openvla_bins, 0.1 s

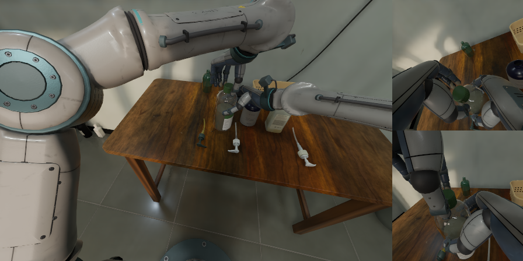R 107 -92 529, -76 37 53, 11 -73 67, 64, tips 15 9 123, 21 89 123, 4 86 123, -13 83 120, -28 83 106. L 102 -140 477, 1 68 73, 35 68 -64, 45, tips 15 -18 122, 21 -78 123, 4 -78 123, -13 -78 119, -28 -79 107. Camera 493, 0 -68 -73

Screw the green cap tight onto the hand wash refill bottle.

128 128 128 128 128 128 133 128 128 128 128 128 128 128 128 128 128 128 128 128 128 128 128 128 128 129 121 121 125 128 128 128 128 128 128 128 128 128 128 128 128 128 128 128
